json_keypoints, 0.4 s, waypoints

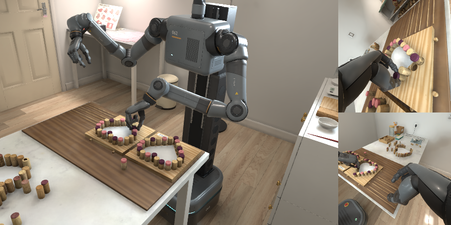R 439 -391 252, -26 43 -87, 94 34 -11, 21, tips 17 21 124, 26 73 125, 6 44 75, -13 40 67. L 459 10 58, 19 16 -97, -78 62 -5, 8, tips 16 -28 123, 25 -61 124, 6 -45 64, -14 -42 57. Base. Camera 1107 771 675, -67 -58 -47, -68 74 6
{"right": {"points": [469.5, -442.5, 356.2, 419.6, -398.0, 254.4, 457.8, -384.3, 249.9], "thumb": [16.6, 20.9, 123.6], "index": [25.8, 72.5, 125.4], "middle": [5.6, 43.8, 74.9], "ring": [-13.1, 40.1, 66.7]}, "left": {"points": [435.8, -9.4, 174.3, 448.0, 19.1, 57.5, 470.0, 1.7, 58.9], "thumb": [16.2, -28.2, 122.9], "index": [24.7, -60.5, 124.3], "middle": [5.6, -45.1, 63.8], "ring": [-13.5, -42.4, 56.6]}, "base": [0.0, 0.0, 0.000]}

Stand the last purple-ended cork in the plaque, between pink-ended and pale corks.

{"right": {"points": [469.7, -442.4, 356.1, 419.7, -398.0, 254.4, 458.1, -384.2, 249.8], "thumb": [16.7, 20.8, 123.7], "index": [25.5, 72.6, 125.4], "middle": [5.6, 43.8, 75.0], "ring": [-13.3, 39.9, 66.0]}, "left": {"points": [436.2, -9.3, 175.8, 447.7, 19.7, 59.0, 471.1, 1.2, 60.5], "thumb": [16.2, -27.1, 123.0], "index": [24.7, -61.6, 124.4], "ring": [-13.3, -42.0, 56.7]}}
